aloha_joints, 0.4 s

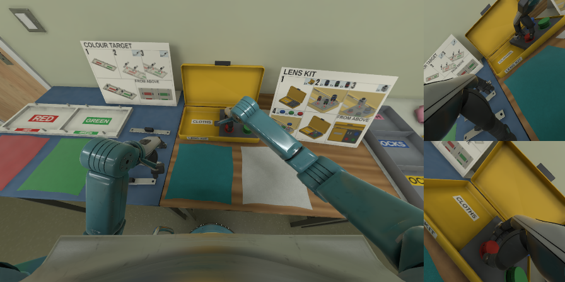R joints 47 14 -48 88 14 -77 42, 573 -78 56, 1 0 -100, 100 8 1, 30, tips 15 26 124, 21 69 125, 4 72 125. L joints 7 9 -15 144 -1 -108 17, 369 184 112, -4 0 -100, -100 0 4, 96, tips 15 12 123, 21 -106 124, 4 -106 125. Torso joints 312. Base. Head 0 55. Camera 138 0 557, 57 0 -82, 0 -100 0
[0.129, 0.156, -0.265, 2.510, -0.024, -1.893, 0.298, 1.00, 0.015, 0.012, 0.123, 0.021, -0.106, 0.124, 0.004, -0.106, 0.125, 0.826, 0.243, -0.837, 1.530, 0.244, -1.352, 0.734, 0.31, 0.015, 0.026, 0.124, 0.021, 0.069, 0.125, 0.004, 0.072, 0.125, 0.312, 0.000, 0.000, 0.000, -0.001, 0.960]

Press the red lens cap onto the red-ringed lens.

[0.132, 0.156, -0.264, 2.506, -0.023, -1.894, 0.298, 1.00, 0.015, 0.012, 0.123, 0.021, -0.106, 0.124, 0.004, -0.106, 0.125, 0.818, 0.239, -0.841, 1.505, 0.237, -1.326, 0.733, 0.15, 0.018, 0.052, 0.116, 0.020, 0.053, 0.121, 0.005, 0.063, 0.123, 0.312, 0.000, 0.000, 0.000, 0.000, 0.960]
